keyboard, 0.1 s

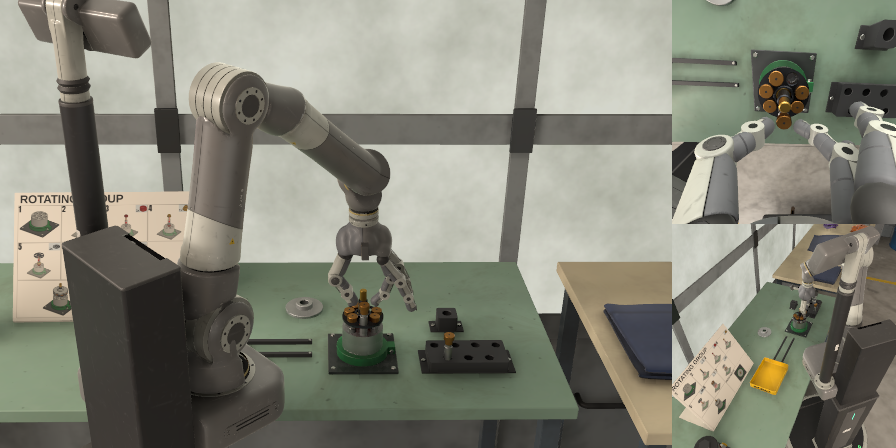R 65 921 1550, 3 100 0, 100 -3 1, 25, tips 0 -25 175, 30 95 176, 0 23 178, -30 96 176. Camera 1088, 0 44 90, 100 -1 0

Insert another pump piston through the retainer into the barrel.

> d1 r4 w1 x9
